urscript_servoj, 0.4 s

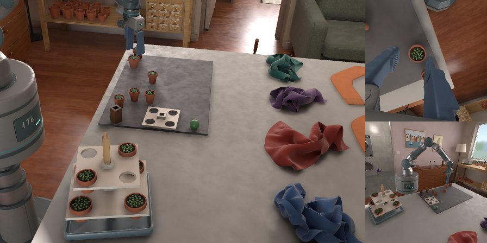R joints -58 41 94 5 45 -6, 331 507 941, -6 3 -100, -86 50 7, 58. Torso joints 225. Base. Camera 960 -966 1679, -21 79 -57, 96 29 5
servoj([-1.0093, 0.7195, 1.6441, 0.0909, 0.7875, -0.1026])
rq_move(90)
set_torso([0.225])
set_base([0.000, 0.000, 0.0000])

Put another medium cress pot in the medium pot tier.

servoj([-1.0152, 0.7609, 1.6530, 0.0955, 0.7377, -0.1033])
set_base([0.000, 0.000, -0.0001])
